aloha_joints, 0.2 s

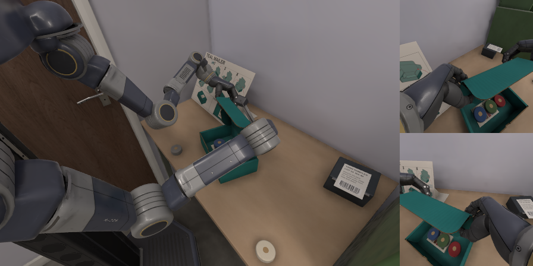R joints -27 33 17 73 27 -70 6, 560 75 194, -20 60 -78, 96 28 -3, 31, tips 13 24 124, 21 69 125, 4 70 125, -12 70 122, -28 72 109. L joints -2 41 54 75 19 -102 -32, 542 267 195, -9 -62 -78, -99 10 3, 30, tips 13 -24 124, 21 -70 125, 4 -69 125, -13 -70 122, -27 -72 109. Torso joints 675. Base. Camera 330 -366 649, 9 74 -66, 97 -22 -12
[-0.041, 0.716, 0.939, 1.314, 0.323, -1.777, -0.554, 0.32, 0.013, -0.024, 0.124, 0.021, -0.070, 0.125, 0.004, -0.069, 0.125, -0.013, -0.070, 0.122, -0.027, -0.072, 0.109, -0.464, 0.583, 0.291, 1.275, 0.475, -1.223, 0.108, 0.32, 0.013, 0.024, 0.124, 0.021, 0.069, 0.125, 0.004, 0.070, 0.125, -0.012, 0.070, 0.122, -0.028, 0.072, 0.109, 0.675, 0.000, 0.000, 0.000]

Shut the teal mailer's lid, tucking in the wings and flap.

[-0.092, 0.623, 1.005, 1.384, 0.434, -1.753, -0.612, 0.31, 0.015, -0.025, 0.124, 0.021, -0.069, 0.125, 0.004, -0.070, 0.125, -0.013, -0.070, 0.122, -0.027, -0.072, 0.109, -0.501, 0.467, 0.294, 1.361, 0.520, -1.118, 0.065, 0.32, 0.015, 0.025, 0.125, 0.021, 0.069, 0.125, 0.004, 0.069, 0.125, -0.012, 0.070, 0.122, -0.028, 0.072, 0.109, 0.675, 0.000, 0.000, 0.000]
